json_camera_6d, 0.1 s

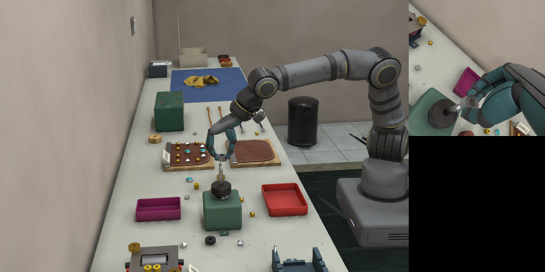R 45 50 1247, 4 94 35, -100 1 9, 16, tips 13 23 104, 20 52 105, 6 52 106. Base. Camera 691, -4 -93 -35
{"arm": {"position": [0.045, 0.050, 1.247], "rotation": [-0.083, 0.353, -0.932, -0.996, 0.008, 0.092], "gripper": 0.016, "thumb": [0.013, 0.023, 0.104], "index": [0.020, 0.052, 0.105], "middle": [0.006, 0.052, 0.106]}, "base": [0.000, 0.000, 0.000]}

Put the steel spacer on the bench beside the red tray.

{"arm": {"position": [0.079, 0.029, 1.233], "rotation": [-0.084, 0.353, -0.932, -0.996, 0.008, 0.093], "gripper": 0.001, "thumb": [0.014, 0.039, 0.100], "index": [0.019, 0.044, 0.103], "middle": [0.005, 0.043, 0.102]}, "base": [0.000, 0.000, 0.000]}
